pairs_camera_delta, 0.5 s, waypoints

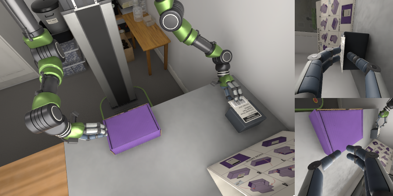R -189 149 641, 73 22 65, 64 -57 -52, 13, tips 0 -16 145, 12 14 147, -12 14 146. L 445 9 769, 21 86 -47, 6 47 88, 14, tips 0 16 144, 12 -15 146, -12 -16 146. Base. Camera 753, -8 -55 -83

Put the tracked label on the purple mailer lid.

R: position x=+0 y=+0 z=+0 grip=+1 thumb thumb_x=+0 thumb_y=+0 thumb_z=+0 index index_x=+0 index_y=+1 index_z=+0 middle middle_x=+0 middle_y=+0 middle_z=+0 | L: position x=+0 y=+0 z=+0 grip=-14 thumb thumb_x=+0 thumb_y=-8 thumb_z=+1 index index_x=+0 index_y=+9 index_z=+1 middle middle_x=+0 middle_y=+9 middle_z=+1
